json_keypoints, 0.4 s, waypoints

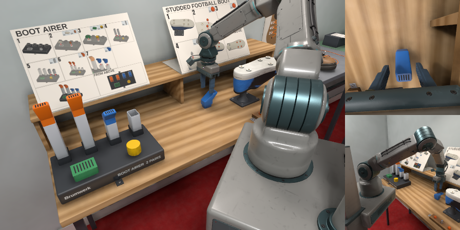R 403 -415 103, -1 0 -100, 83 -56 -1, 56. Base. Camera 80 495 603, 41 -72 -56, -88 -46 -5
{"arm": {"points": [404.0, -415.3, 223.2, 371.6, -393.4, 103.6, 434.4, -436.4, 102.9]}, "base": [0.0, 0.0, 0.000]}

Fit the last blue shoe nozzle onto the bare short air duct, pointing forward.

{"arm": {"points": [405.4, -412.2, 224.1, 372.7, -390.8, 104.4, 435.5, -433.9, 103.8]}, "base": [0.3, 0.0, 0.001]}
